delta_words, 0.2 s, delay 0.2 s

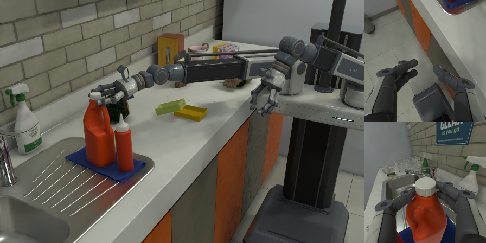R -293 516 1180, -82 18 -54, -55 0 84, 34, tips 0 -24 145, 12 24 146, -12 31 146. L 268 570 1222, -45 85 -27, -50 1 87, 31, tips 0 25 146, 12 -23 147, -12 -23 147. Camera 766, 0 45 89, 100 0 0

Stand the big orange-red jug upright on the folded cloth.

R left 1 up 1 near 1 tipaway 0 close 15t500516495i500488496m500486497 L right 0 close 1t500500500i500500500m500500500
